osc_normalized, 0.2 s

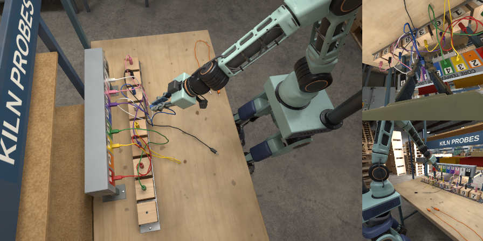R 604 -6 249, 62 -16 -77, 24 97 -1, 12. Base. Camera 615 405 1008, -11 -40 -91, -98 17 4

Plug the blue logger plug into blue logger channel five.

[0.258, 0.020, -0.088, -0.001, -0.009, 0.251, 1.00, 0.000, 0.000, 0.000]
